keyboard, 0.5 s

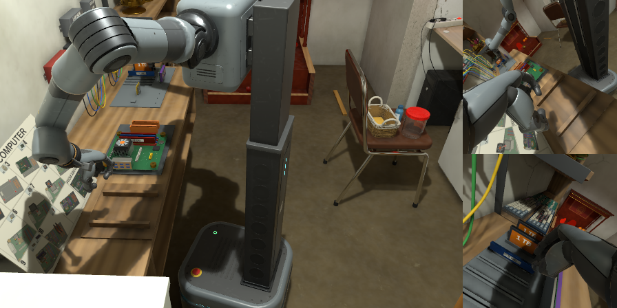R -405 793 1822, -20 98 9, -1 -9 100, 13, tips 17 32 124, 25 62 125, 6 61 125, -13 40 67. L -373 715 825, 0 100 0, -32 0 -95, 16, tips 17 -24 108, 26 -69 109, 6 -44 75, -13 -40 66. Base. Camera 872, 0 60 80, 100 0 0

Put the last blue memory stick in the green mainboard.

R> a6 f30 s3 l1
